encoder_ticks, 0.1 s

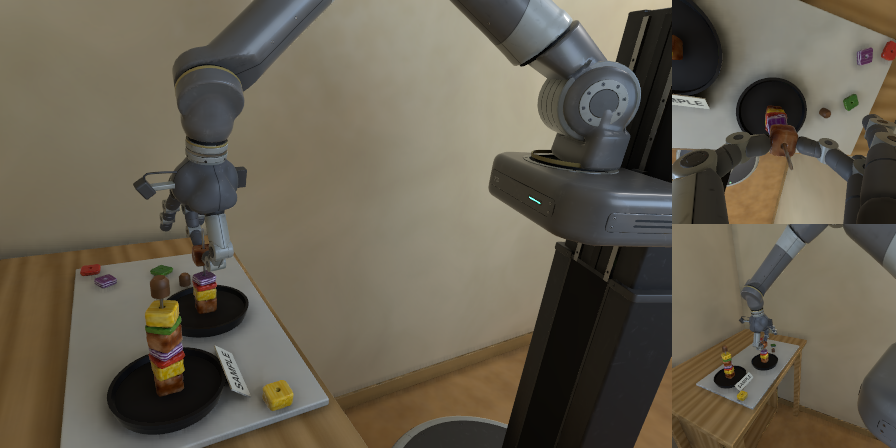R joints 13 47 24 93 -55 53 80, 679 0 132, 10 -18 -98, 49 -85 20, 29, tips 0 -28 158, 30 107 170, 0 25 160, -30 107 170. Torso joints 831. Base. Camera 548 671 443, -13 -93 -35, -99 11 7
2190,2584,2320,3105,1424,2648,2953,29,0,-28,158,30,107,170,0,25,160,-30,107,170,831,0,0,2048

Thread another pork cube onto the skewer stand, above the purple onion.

2182,2602,2309,3105,1418,2623,2974,14,0,-25,157,30,107,170,0,21,159,-30,107,170,831,0,0,2048
